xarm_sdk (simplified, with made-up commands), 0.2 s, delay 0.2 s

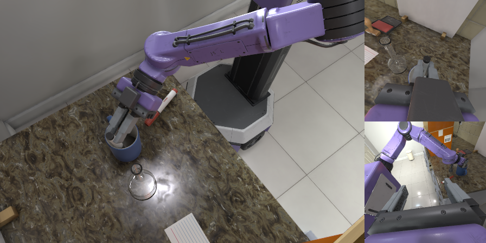R 353 -100 346, 5 91 -42, 100 -6 -2, 94. L 695 226 123, 81 25 -53, 30 -95 1, 15. Camera 745 528 754, -27 -35 -90, -82 58 3
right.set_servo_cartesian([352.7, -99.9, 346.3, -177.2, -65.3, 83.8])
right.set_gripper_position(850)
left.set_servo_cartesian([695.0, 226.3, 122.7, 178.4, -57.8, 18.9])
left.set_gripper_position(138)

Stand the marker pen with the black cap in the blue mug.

right.set_servo_cartesian([352.3, -99.9, 346.5, -177.2, -65.3, 83.8])
left.set_servo_cartesian([694.2, 226.6, 122.0, 178.4, -57.8, 19.0])
left.set_gripper_position(373)
